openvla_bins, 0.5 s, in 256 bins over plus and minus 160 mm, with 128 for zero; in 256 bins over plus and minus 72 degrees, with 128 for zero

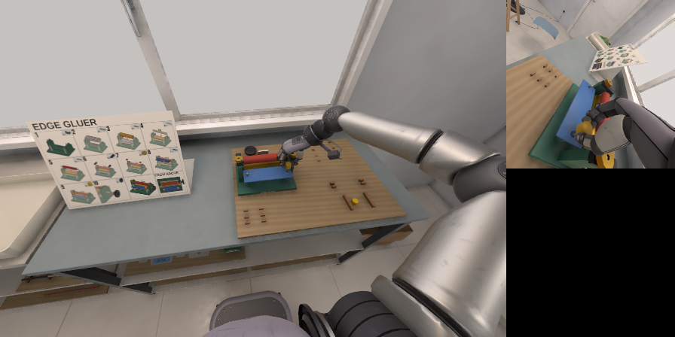R 122 -14 579, 0 66 75, -99 -9 8, 13, tips 13 27 104, 20 54 105, 5 53 104, -9 36 47. Base. Head -8 49. Camera 1330, 0 -66 -75

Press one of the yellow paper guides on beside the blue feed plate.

128 136 137 127 128 128 0 128 128 128 128 128 128 128 128 128 128 128 128 128 128 128 128 128
